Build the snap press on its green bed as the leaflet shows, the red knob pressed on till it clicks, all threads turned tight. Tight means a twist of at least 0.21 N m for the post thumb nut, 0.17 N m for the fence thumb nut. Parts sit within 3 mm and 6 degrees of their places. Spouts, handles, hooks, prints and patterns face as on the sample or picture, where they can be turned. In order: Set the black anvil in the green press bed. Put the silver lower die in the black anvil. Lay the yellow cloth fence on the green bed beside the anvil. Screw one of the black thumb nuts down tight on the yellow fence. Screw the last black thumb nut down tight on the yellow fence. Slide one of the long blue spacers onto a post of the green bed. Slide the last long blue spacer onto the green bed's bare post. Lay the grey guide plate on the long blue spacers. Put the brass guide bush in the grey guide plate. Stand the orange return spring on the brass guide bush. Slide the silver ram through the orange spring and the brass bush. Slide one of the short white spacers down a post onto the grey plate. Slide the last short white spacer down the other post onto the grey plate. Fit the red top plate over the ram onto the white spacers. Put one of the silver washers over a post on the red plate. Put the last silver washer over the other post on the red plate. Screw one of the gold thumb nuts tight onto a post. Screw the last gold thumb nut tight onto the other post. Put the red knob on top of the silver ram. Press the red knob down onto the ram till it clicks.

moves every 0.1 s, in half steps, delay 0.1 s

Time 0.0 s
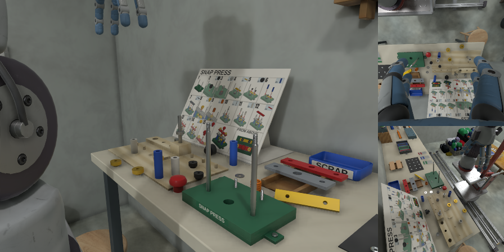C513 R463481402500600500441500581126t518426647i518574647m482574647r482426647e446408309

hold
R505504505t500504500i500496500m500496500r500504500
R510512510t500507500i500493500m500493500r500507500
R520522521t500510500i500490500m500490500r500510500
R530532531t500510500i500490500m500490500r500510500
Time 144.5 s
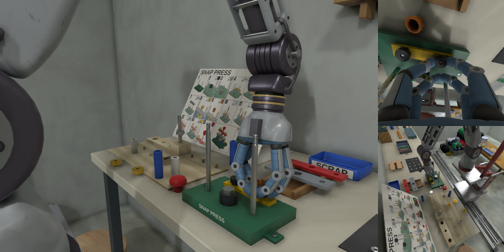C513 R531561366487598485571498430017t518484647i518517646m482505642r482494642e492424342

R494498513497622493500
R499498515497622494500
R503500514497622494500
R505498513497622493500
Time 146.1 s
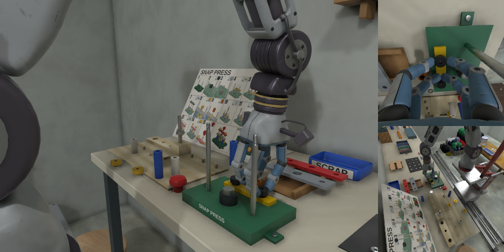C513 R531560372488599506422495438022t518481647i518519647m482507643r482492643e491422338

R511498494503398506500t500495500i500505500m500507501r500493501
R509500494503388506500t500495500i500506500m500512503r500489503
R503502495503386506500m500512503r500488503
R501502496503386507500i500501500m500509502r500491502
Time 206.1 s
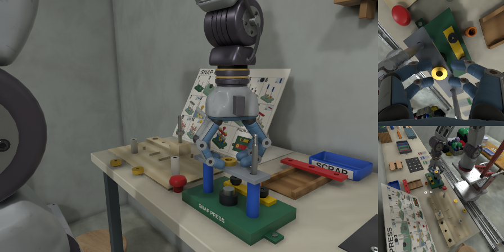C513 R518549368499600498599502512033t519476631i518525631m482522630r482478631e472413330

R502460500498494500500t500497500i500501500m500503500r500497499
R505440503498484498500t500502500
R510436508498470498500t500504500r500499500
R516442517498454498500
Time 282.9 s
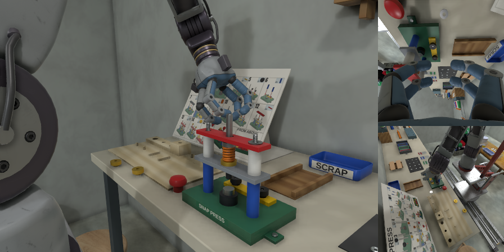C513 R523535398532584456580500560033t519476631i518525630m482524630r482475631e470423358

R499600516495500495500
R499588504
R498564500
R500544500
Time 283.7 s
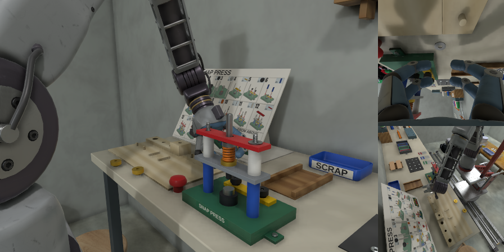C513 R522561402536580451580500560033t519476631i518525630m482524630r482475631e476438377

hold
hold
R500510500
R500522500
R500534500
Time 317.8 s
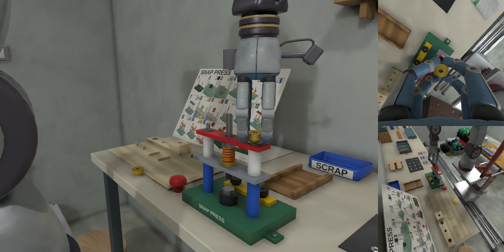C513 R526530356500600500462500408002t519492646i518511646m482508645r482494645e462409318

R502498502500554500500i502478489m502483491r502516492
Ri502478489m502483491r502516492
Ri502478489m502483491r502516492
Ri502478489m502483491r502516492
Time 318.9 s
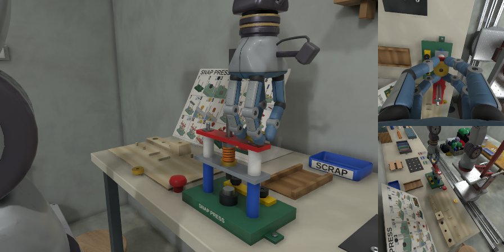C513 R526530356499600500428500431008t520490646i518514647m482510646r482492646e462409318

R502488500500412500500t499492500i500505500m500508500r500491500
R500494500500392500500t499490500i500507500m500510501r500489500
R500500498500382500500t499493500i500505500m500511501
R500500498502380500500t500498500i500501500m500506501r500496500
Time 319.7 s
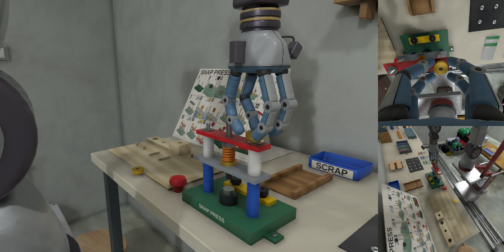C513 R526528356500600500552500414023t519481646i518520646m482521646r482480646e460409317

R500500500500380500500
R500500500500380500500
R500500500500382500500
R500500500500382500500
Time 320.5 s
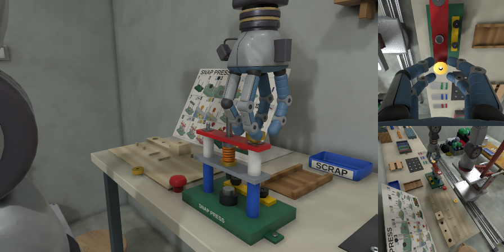C513 R526528356500600500574500567022t519481646i518519646m482519646r482481646e460409317

R500500500500380500500
R500500500500380500500
R500500500500380500500
R500500500500380500500
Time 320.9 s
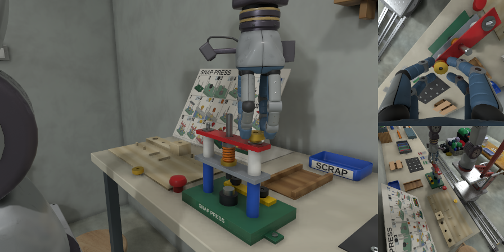C513 R526528356500600500501500600022t519481646i518519646m482519646r482481646e460409317

R500500500500382500500
R500500500500382500500
R500500500500380500500
R500500500500380500500
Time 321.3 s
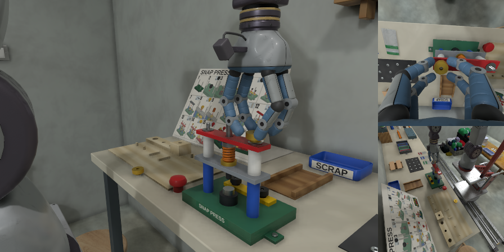C513 R526528356500600500427500568022t519481646i518519646m482519646r482481646e460409317

R500502500500380500500
R500506500500384500500
R500510500500398500500
R500512500500420500500
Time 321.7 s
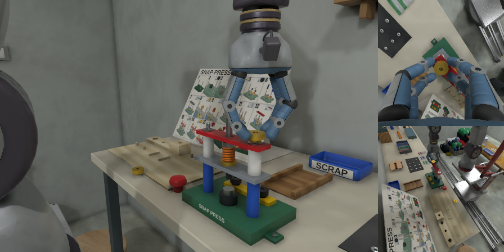C513 R526529356500600500400500494022t519481646i518519646m482519646r482481646e461409317

R500508500500454500500
R500502500500482500500
R500500500
hold
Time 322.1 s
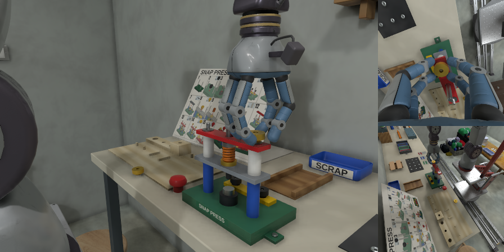C513 R526530356500600500406500466022t519481646i518519646m482519646r482481646e462409318

hold
Rt500503500i500497500m500497500r500502500
Rt500504500i500495500m500496500r500504500
Rt500504500m500496500
Rt500504500i500495500m500496500r500504500
Rt500504500i500495500m500496500r500504500
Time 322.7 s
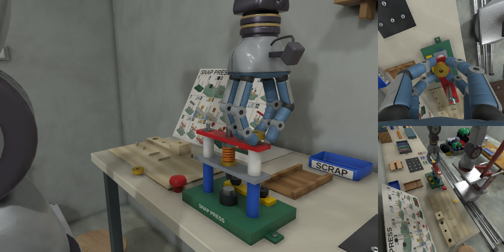C513 R526530356500600500406500466015t519485646i518516647m482516646r482484646e462409318

Rt500504500i500495500m500495500r500504500
Rt500504500i500495500m500501500r500504500
Rt500499500i500499500m500501500r500504500
Rt499501500i500498499m500498499r500501500
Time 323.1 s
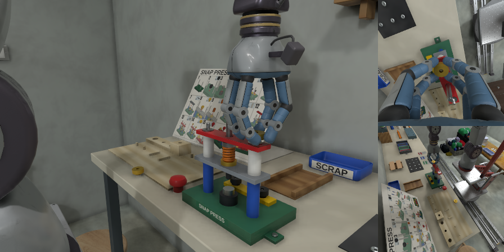C513 R526530356500600500406500466007t519488647i518511647m482515647r482488647e462409318

Rt499506497i500490495m500488496r500508496
Rt500512494i500482491m500481492r500516492
Rt500511495i500483492r500515493
R500498502500516500500t500510496i500484493m500483492r500515493
R500498502500544500500t499507497m500486494
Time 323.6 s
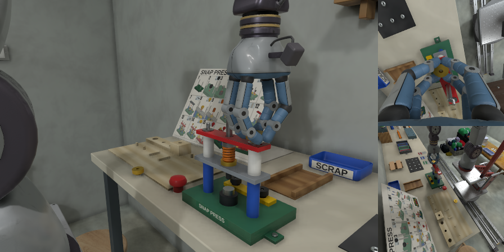C513 R526530356500600500406500467000t519493644i518507645m482509645r482491645e462409318

R500498502500576500500t499507497m500486494
R502498500500604500500t499509496i500483492m500484493r500516493
R502498500500620500500t499511495i500481490m500482491r500518491
R502498502500626500500t499512494i500480489m500481490r500519490
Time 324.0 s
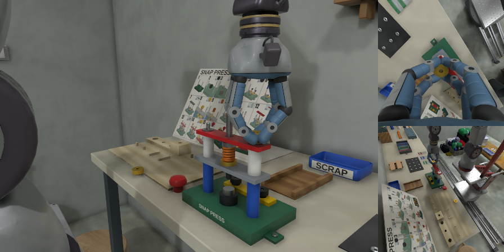C513 R526530356500600500401500512000t519493645i518507645m482508645r482492645e462409318

R500498502500626500500m500480490
R500498502500626500500
R502498500500626500500
R502498500500626500500
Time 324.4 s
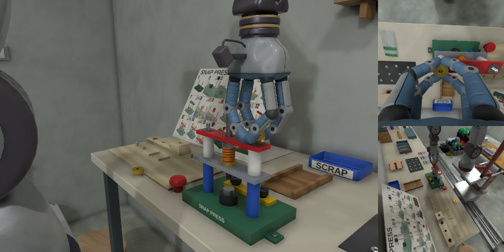C513 R526530356500600500444500583000t519494644i518506645m482507645r482492645e462409318

R502498500500626500500
R502498500500626500500
R502498500500626500500
R500498500500626500500
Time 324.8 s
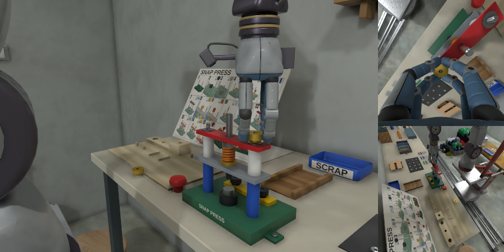C513 R526530356500600500527500596000t519494644i518506645m482507645r482492645e462409318

R500498500500626500500
R500498500500626500500
R500498500500626502500
R500498500500626502500
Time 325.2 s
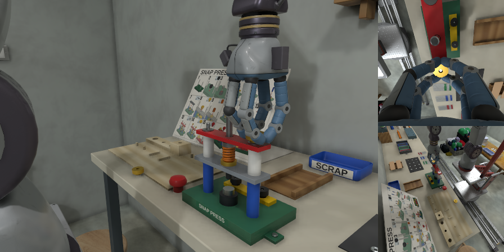C513 R526530356500600500591500541000t519494644i518506645m482507645r482492645e462409318

R500498500500626500500
R500498500500626500500
R500498500500626500500
R500498500500626500500
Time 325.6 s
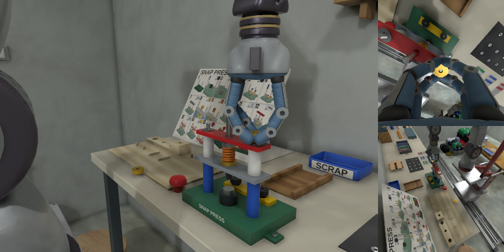C513 R526530356500600500590500457000t519494644i518506645m482507645r482492645e462409318

R500498500500624500500
R500498502500624500500
R500498502500626500500
R500498502500626500500
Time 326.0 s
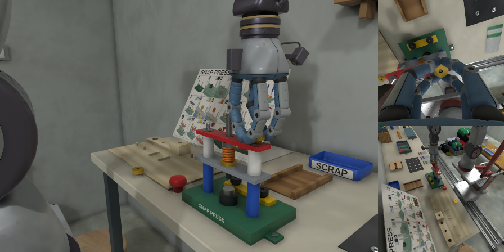C513 R526530356500600500526500403000t519495644i518506645m482507645r482492645e462409318

R500498502500626500500
R500498502500626500500
R500498502500600500500
R502498502500554500500
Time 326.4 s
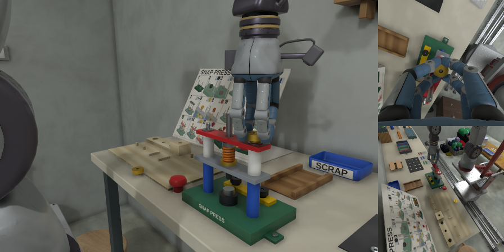C513 R526530356500600500443500418000t519495644i518506645m482507645r482492645e462409318

hold
hold
hold
R500498502500498500500t499509496i500483491m500484492r500516492
R500496500500496500500t499500499i500494497m500495497r500506497
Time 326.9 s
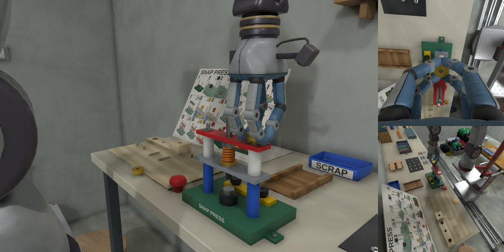C513 R526530356500600500425500434000t519495644i518506645m482507645r482492645e462409318

Rt499490502i500508501m500507501r500493501
R500494500500492500500t499487502i500513501m500511501r500489501
R500490502500470500500t499487502i500513501m500512501r500489501
R500488500500442500500t499490501i500511501m500511501r500491501
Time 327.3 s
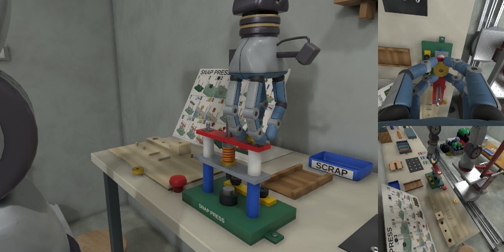C513 R526530356500600500428500431014t519484646i518515646m482514646r482485646e462409318

R500492500500412500500t500497501i500504501m500505501r500497501
R500496500500392500500t500501500i500500501m500500501
R500500500500382500500i500498500m500498500r500501500
R500500500500382500500
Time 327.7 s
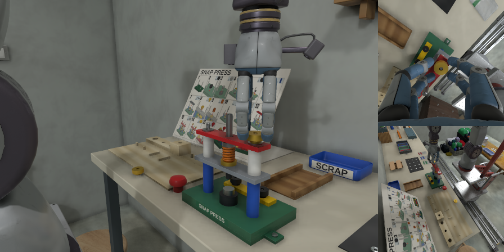C513 R526528356500600500482500402025t518480647i518521647m482521647r482480647e461409317

R500500498500382500500
R500500500500380500500
R500500500502380500500
R500500500502380500500
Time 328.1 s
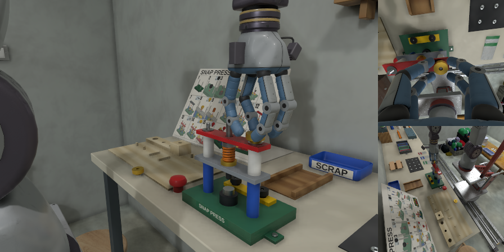C513 R526528356500600500561500420023t518480647i518520647m482520646r482480647e461409317

R500500500500380500500
R500500500500380500500
R500500500500380500500
R500500500500380500500
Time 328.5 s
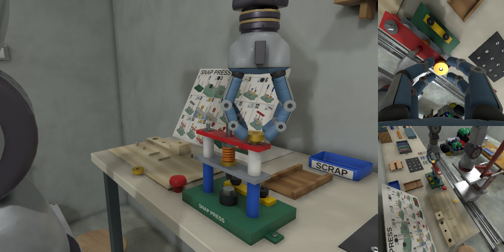C513 R526528356500600500600500491023t518480647i518520647m482520646r482480647e461409317

R500500500500380500500
R500500500500382500500
R500500500500382500500
R500500500500380500500
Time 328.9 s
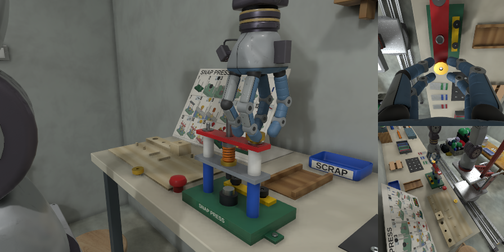C513 R526528356500600500574500567023t518480647i518520647m482520646r482480647e460409317

R500500500500380500500
R500500500500380500500
R500500500500380500500
R500500500500380500500
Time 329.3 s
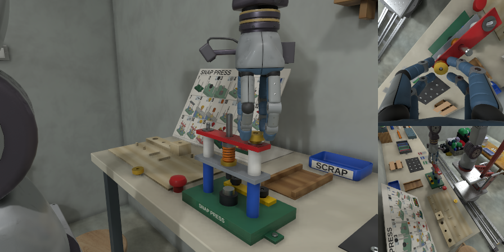C513 R526528356500600500501500600023t518480647i518520647m482520646r482480647e460409317

R500500500500380500500
R500500500500380500500
R500500500500380500500
R500500500500382500500
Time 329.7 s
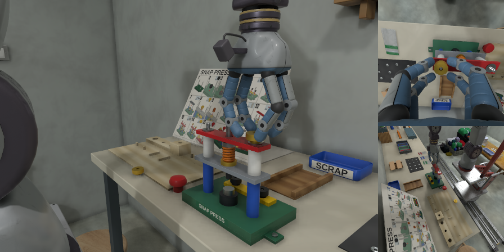C513 R526528356500600500427500568023t518480647i518520647m482520646r482480647e461409317

R500502500500382500500
R500504500500384500500
R500510500500398500500
R500512500500420500500
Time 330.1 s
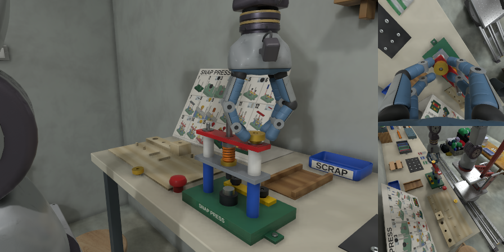C513 R526529356500600500400500494023t518480647i518520647m482520646r482480647e461409317

R500508500500454500500
R500502500500482500500
hold
hold
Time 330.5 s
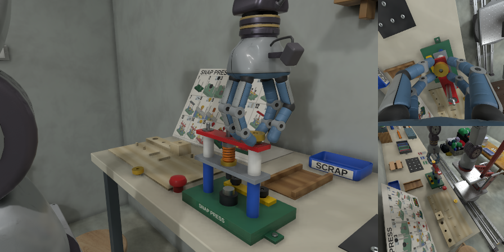C513 R526530356500600500406500466023t518480647i518520647m482520646r482480647e462409318

Rt500502500i500498500m500499500r500502500
Rt500505500i500495500m500495500r500505500
Ri500495500
Rt500505500i500495500m500495500r500505500
Rt500505500i500495500m500495500r500505500
Rt500505500i500495500m500495500r500505500
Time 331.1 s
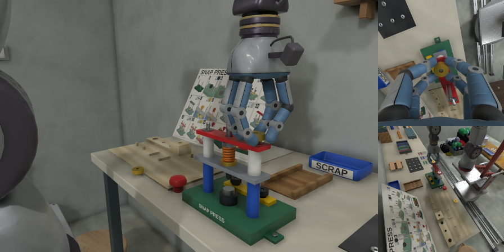C513 R526530356500600500406500467013t518486647i518515647m482515647r482485647e462409318

Rt500505500i500494500m500495500r500505500
Rt500501499i500498499m500499499r500502499
Rt500506497i500489495m500491496r500510496
R500502500t500512494i500481490m500482491r500518491
R500500500500504500500t500516492i500476488m500478489r500523488
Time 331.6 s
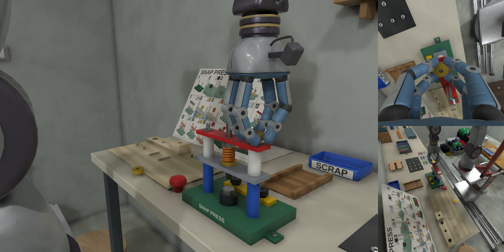C513 R526530356500600500406500467007t518489647i518512647m482512646r482488647e462409318

R500500500500528500500i500478489
R500498500500560500500t500509496i500485493m500486494r500515493
R500498500500592500500
R500498500500612500500
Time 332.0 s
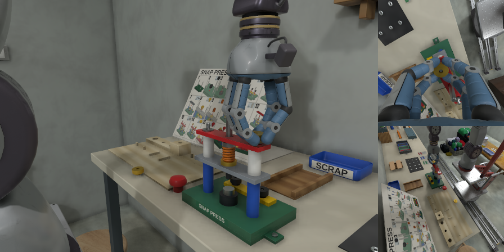C513 R526530356500600500402500478003t519491645i518510646m482510645r482490646e462409318

R500498500500622500500t499509496
R500498500500626500500t499510496i500484493m500485493r500516493
R500498500500626500500t499511494i500482491m500483491r500518491
R502498500500626500500t499513494i500480490m500480490r500521490
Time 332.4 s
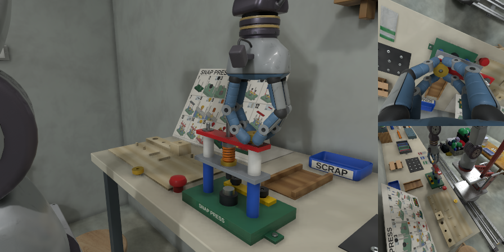C513 R526530356500600500421500561003t519491646i518510646m482510646r482490646e462409318

R502498500500626500500t499514493i500479489r500522489
R502498500500626500500t499513494
R500498500500626500500m500479490
R500498500500626500500
